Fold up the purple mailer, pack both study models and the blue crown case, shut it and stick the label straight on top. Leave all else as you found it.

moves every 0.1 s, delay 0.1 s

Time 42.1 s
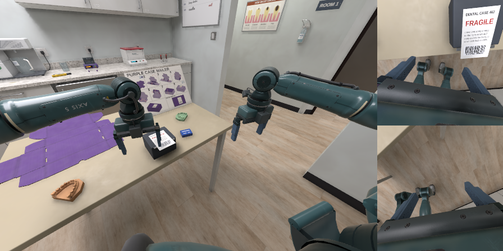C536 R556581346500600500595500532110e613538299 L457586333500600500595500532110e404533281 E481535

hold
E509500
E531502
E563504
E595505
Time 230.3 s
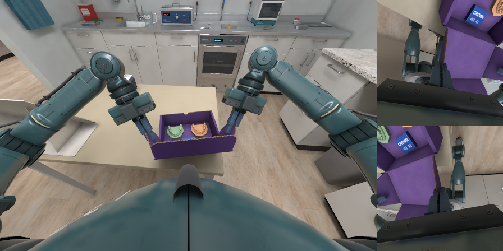C549 R532581314475585454597523490003e601563294 L471582307533585459594477527003e395568290 E500549

R484498499501487486500e474469524 L515500501499512515500e527469530
R484499499501487486500e472469522 L515500501499512514500e530469526
R484499498501488486500e470470519 L515501500500512514500e532468523
R485499498501490489500e474470514 L514501500500509512500e527471517
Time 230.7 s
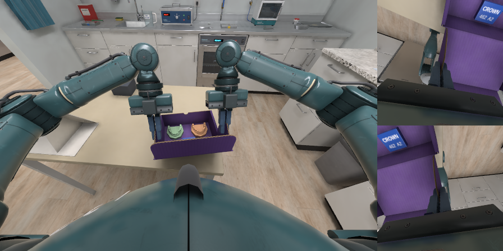C549 R528581314510588454599495512003e590549305 L475582308499588453600504506004e407553303 E500549

R492499499500501502500e501476501 L507500501501499498500e496478501
R500499501499513517500e531487487 L499500501502487483500e464492484
R504499501498517523500 L495500500503482477500
R504500501498518524500 L495501499503482477500
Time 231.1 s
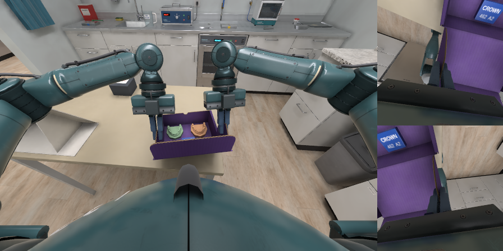C549 R529581314504589454600500508003e589538306 L474582308505589454600500509005e407544305 E500549

R504501500497518524500 L495502499502483477500
R504501499497518524500 L495503499502483476500
R504501499498518523500 L495504498502482476500
R504501499498516521527 L496504498502483478526
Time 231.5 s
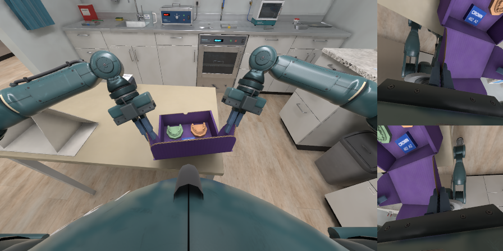C549 R532582314465582456594531484003e607545294 L470582307542583462590469532004e387549290 E500549

R501500499499511514500 L500503499501490486500
R501501500 L501502500500496494500
hold
hold
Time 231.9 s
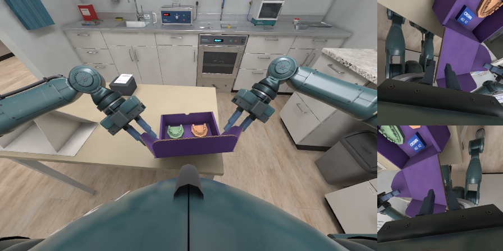C549 R533582313447575460585545473030e616548284 L470583306559575470579455542027e378552278 E500549

hold
R502498501499500501513 L497498500500500499513
R512488507500502504500 L486488504501498496500
R522480513502504509522 L476480508504496492523
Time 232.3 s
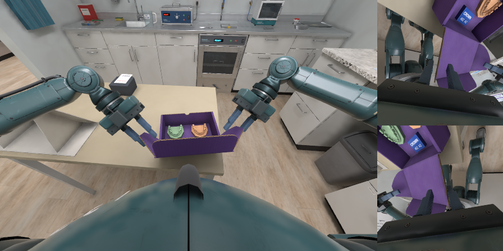C549 R534581314446574460584546472038e616548284 L469582306560574470578454542036e378552277 E500549

R522487513508503515500 L477487509511497487500
R515499510514501519513 L484498508517499483515
R509506509518500521500 L489506507521501482500
R507509508519499522510 L492508507522501482510
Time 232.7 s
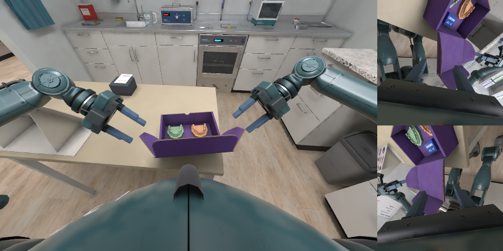C549 R542577319428563472569569478064e623549275 L460578310576563485564431534065e370550263 E500549

R507509507519498522500 L493509506523501482500
R507509506519499521510 L492509505523502483510
R507509506519499521500 L492508505523502483500
R507508505518499521510 L492508505522501483511
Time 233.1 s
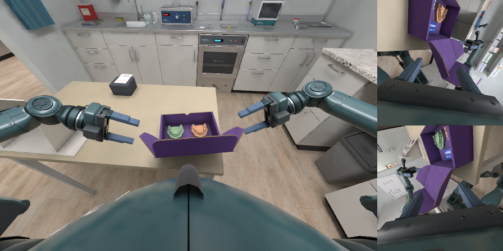C549 R545581322410542485542591503083e627554264 L457582312591542501542409504083e366548251 E500549

R505506503514499516500 L494506503517501487500
R504504502510500511500e500504496 L496504501512501491500
R503503501508500509500 L497503500509501493500
R503503500508499508500 L498502499509501493500
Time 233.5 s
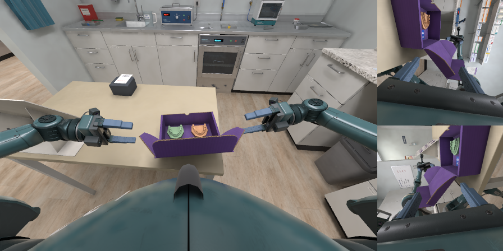C549 R547583323403523491520596522092e627558260 L454584313597523508524405482093e366549247 E500549

R502503499507499508509 L498502499509501493508e502516495
R502502496508500509500e499511494 L498502495510501492500e503524489
R502500491509500510500e499512490 L499502490510501492500e504524484
R502500488509499510500e499511489 L500500488510501492500e505522484
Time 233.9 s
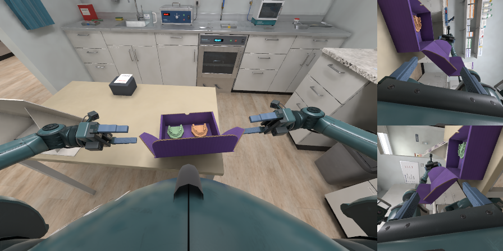C549 R548583322401510492507594534101e627561258 L454585312599510509512406468101e367555244 E500549

R502500486508499509500e500509488 L500500486509500493500e504518483
R499497477e505500481 L504497478506500495500e501506479
R497492467501500502500e509491474 L509493468e498494476
R496492465e509489472 L511493466e498491474
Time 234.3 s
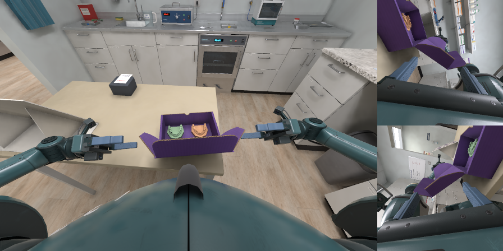C549 R548582313400501491497591542101e628564252 L455584303600500509504410457101e368562236 E500549

R497493468e506491474 L510494469e501497473
R497493472e505491475 L509494473e505505470
R497494474500500500500e504492478 L507494475e508508470
R499497485e502495487 L504496485500500500500
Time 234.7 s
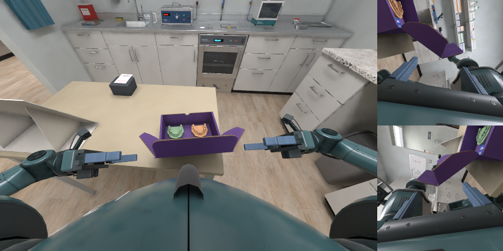C549 R546579300400500491496590542101e631559240 L459581290600500509504410457101e369560224 E500549

R500500496
hold
R500500500
hold
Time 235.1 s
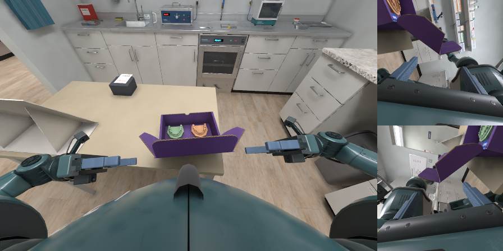C549 R546579297400500491496590542101e632558237 L460580288600500509504410457101e370562219 E500549

hold
L500501499
hold
hold
hold
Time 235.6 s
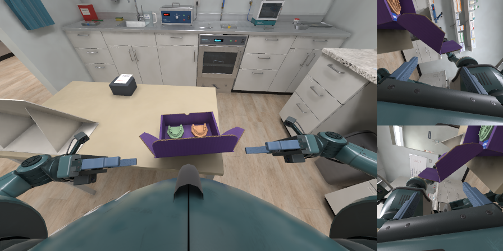C549 R546579297400500491496591542101e632558237 L460580288600500509504410457101e370562219 E500549

R480498498e494521498 L520499503e503512511
R459496497499500500500e486542499 L541497507499500500500e505525523
R450495497e480549504 L550496509e511536528
R449496497499500500497e480540511 L550496509498500500497e515538532
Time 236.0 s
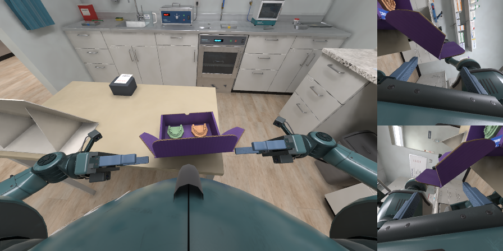C549 R534578296400500491496591542101e628567237 L472580289600500509504409458101e371567224 E500549

R452496497499500500500 L547496508e516531535
R459497499499500500497 L542497508e515524535
R464498499 L537498507e514519533
R468498500499500500500 L531497506499500499500e513514530
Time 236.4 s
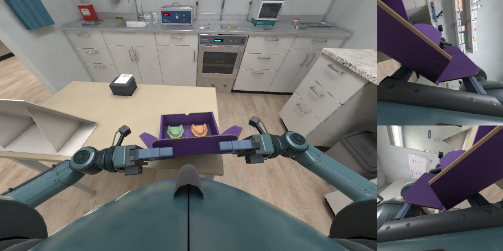C549 R515577295400500491496591541095e620581243 L491579293600500509504409459098e378582239 E500549

R478492508492500499500 L520492511492500499500
R490485518482500498500 L506485519482500499497
R493482522477499499500 L503482523477501497500
R492482523477499500500 L502483524477501496500
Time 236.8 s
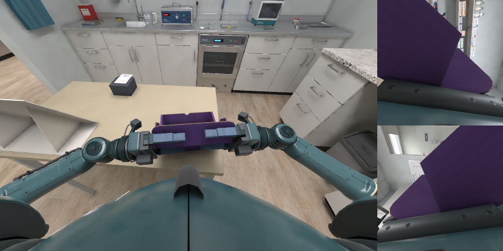C549 R509572301400501492499597524095e617583252 L497574299600502510504403476095e380583251 E500549

R492485524476499500500 L502485526477501496500
R492487526476499500500 L502487527477501496500
R492490527476499499500 L503490529476500496500
R492493528476499499500 L503493529476500496500
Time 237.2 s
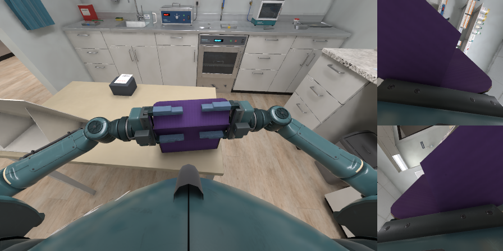C549 R508567313400501492502599489095e615581264 L495569311600502509501401511095e381579261 E500549

R491495528476499500500 L502496529476501495500
R491498528476500500500 L502499530477501495500
R491502528476499500500 L503502530477500496500
R491504528477499500500 L503505529477500496500
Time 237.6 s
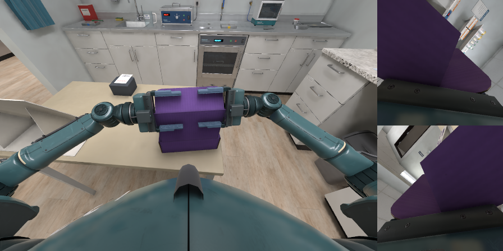C549 R506566326400502491506589454095e610579274 L494567325600502509498411546095e384577269 E500549

R491507527477500500500 L503507529476500495500e513502517
R491510526477500500500 L503510528476500495500e513502517
R491512525477500500500 L503513527477500495500e515506515
R491515525476501500500e479507514 L503515526477500495500e519512512
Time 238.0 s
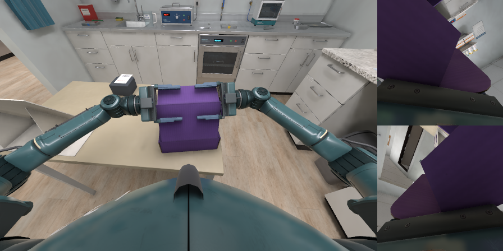C549 R505569338400502490508567426095e604577283 L493571337600502509495434575095e388576276 E500549

R491517523477501500500e478509512 L504518524477500495500e520514510
R491519521477501500500e477510510 L504520523477499495500e520514509
R491521519477501500500e477509509 L504522521477499496500e521515507
R491524518476501500500e477509509 L504524519477499495500e522516506
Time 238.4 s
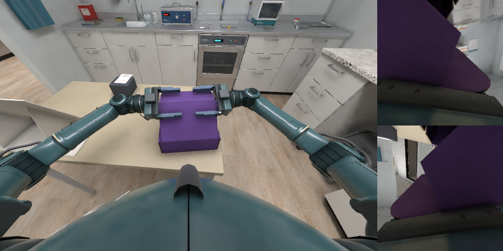C549 R505577349400502490510536407095e596579288 L492579348600502508493464593095e394579281 E500549

R491526515476501500500e477511507 L505525517477499495500e522517505
R492526512478501499500e479509506 L505526515478499496500
R496517508486501500500 L502518509485498497500
R501506503 L497507503495498497500
